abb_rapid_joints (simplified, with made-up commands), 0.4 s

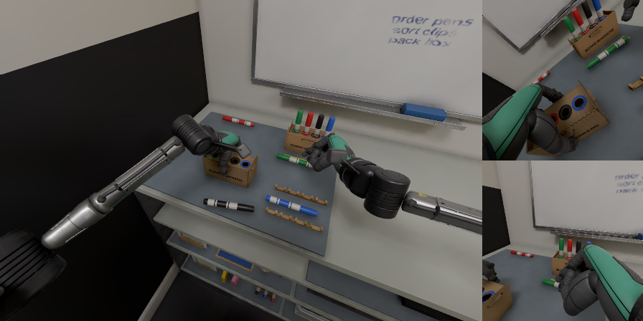R joints 51 72 -66 127 -6 -45 124, 543 -189 123, 54 47 -70, 84 -40 37, 0, tips 21 44 80, 18 48 125, 6 44 74, -10 40 66, -22 38 59. L joints 53 24 -52 95 32 -66 27, 580 9 61, 9 -6 -99, -89 44 -11, 74, tips 15 -7 124, 23 -98 127, 6 -94 125, -10 -43 55, -22 -42 51. Torso joints 235. Base. Head -2 36. Camera 146 -3 490, 72 -3 -69, -3 -100 0
T_ROB_R: MoveAbsJ [50.6,72.5,-66.5,126.7,-5.6,-44.8,124.2], v10, fine, tool0;
T_ROB_R: g_MoveTo 0.0;
T_ROB_R: Set_thumb [21.0,43.6,80.4];
T_ROB_R: Set_index [17.5,47.9,124.6];
T_ROB_R: Set_middle [6.1,43.8,74.1];
T_ROB_R: Set_ring [-10.0,40.5,66.2];
T_ROB_R: Set_little [-22.2,38.4,59.5];
T_ROB_L: MoveAbsJ [53.1,23.5,-51.6,95.0,31.9,-66.5,26.6], v10, fine, tool0;
T_ROB_L: g_MoveTo 74.2;
T_ROB_L: Set_thumb [15.4,-7.1,124.4];
T_ROB_L: Set_index [23.3,-98.3,126.6];
T_ROB_L: Set_middle [5.9,-94.4,125.2];
T_ROB_L: Set_ring [-10.0,-43.4,55.4];
T_ROB_L: Set_little [-22.1,-42.0,50.9];
Set_torso [235.1];
Set_base [0.0,0.0,0.0];
Set_head [-2.0,36.2];

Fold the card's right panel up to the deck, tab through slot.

T_ROB_R: Set_thumb [21.0,43.7,79.8];
T_ROB_R: Set_index [17.5,47.6,124.8];
T_ROB_R: Set_middle [6.1,43.7,74.8];
T_ROB_R: Set_ring [-10.0,40.5,66.1];
T_ROB_R: Set_little [-22.1,38.4,59.4];
T_ROB_L: MoveAbsJ [53.1,23.5,-51.6,94.9,31.9,-66.5,26.5], v10, fine, tool0;
T_ROB_L: g_MoveTo 93.8;
T_ROB_L: Set_thumb [15.4,6.2,124.4];
T_ROB_L: Set_index [23.3,-105.8,124.5];
T_ROB_L: Set_middle [5.9,-100.4,125.2];
T_ROB_L: Set_ring [-10.0,-41.3,61.0];
T_ROB_L: Set_little [-21.8,-40.1,56.4];
Set_base [0.0,0.1,0.0];
